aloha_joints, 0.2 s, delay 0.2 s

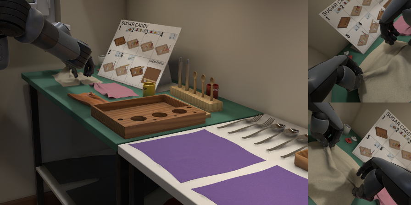R joints 60 10 -65 77 21 -86 83, 619 106 845, 1 0 -100, 99 -16 1, 34, tips 17 22 123, 26 72 125, 6 72 125, -15 73 121. L joints 58 66 -69 88 77 -39 10, 683 264 840, 0 0 -100, -89 46 0, 0, tips 19 -50 118, 25 -61 126, 6 -54 124, -13 -51 121. Torso joints 601. Base. Camera -591 -1311 1264, 74 61 -29, 64 -77 2
[1.012, 1.147, -1.196, 1.542, 1.349, -0.688, 0.181, 0.00, 0.019, -0.050, 0.118, 0.025, -0.061, 0.126, 0.006, -0.054, 0.124, -0.013, -0.051, 0.121, 1.047, 0.166, -1.135, 1.343, 0.361, -1.505, 1.443, 0.36, 0.017, 0.022, 0.123, 0.026, 0.072, 0.125, 0.006, 0.072, 0.125, -0.015, 0.073, 0.121, 0.601, 0.000, 0.000, 0.000]

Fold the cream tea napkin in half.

[1.012, 1.147, -1.196, 1.543, 1.349, -0.688, 0.181, 0.00, 0.021, -0.071, 0.106, 0.023, -0.036, 0.114, 0.006, -0.044, 0.119, -0.013, -0.051, 0.121, 1.019, 0.156, -1.159, 1.321, 0.336, -1.473, 1.459, 0.36, 0.016, 0.021, 0.123, 0.025, 0.073, 0.125, 0.006, 0.073, 0.125, -0.015, 0.073, 0.121, 0.601, 0.000, 0.000, 0.000]
